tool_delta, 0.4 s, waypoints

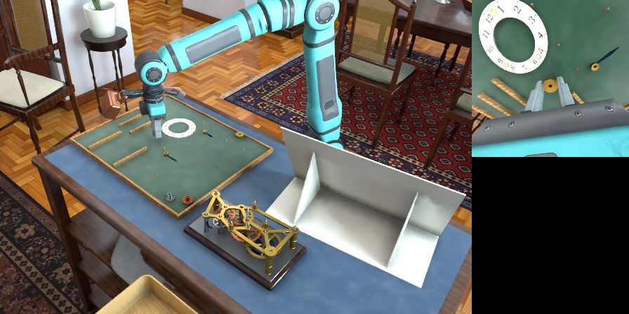R -234 776 1131, 0 100 -1, 35 0 -94, 27. Base. Camera 820, 2 61 79, 100 -3 0

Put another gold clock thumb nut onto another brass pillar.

R514552445500500472490 B500500500
